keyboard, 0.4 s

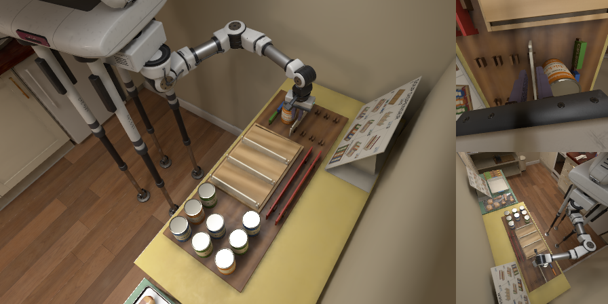R 234 983 825, 0 100 0, -88 0 47, 17. Base. Camera 1093, -5 83 55, 100 6 0

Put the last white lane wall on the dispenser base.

> d5 f18 w9 e6
